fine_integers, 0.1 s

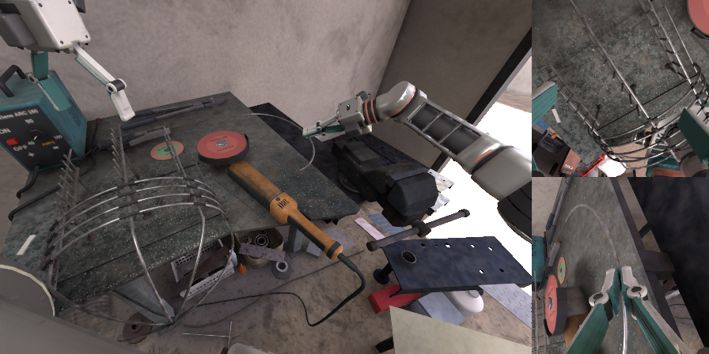R 770 44 74, 16 82 -55, 39 -56 -73, 4. L 438 449 247, 0 0 -100, 0 -100 0, 144. Camera 152 22 445, 70 19 -69, 26 -96 0
77037,4449,7371,-21511,-3529,-4032,375,43805,44896,24734,-31414,-25,-9,14400

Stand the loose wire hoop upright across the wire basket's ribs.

76387,4154,8371,-21350,-4047,-4370,40,43792,44896,24751,-31414,-26,-15,14400
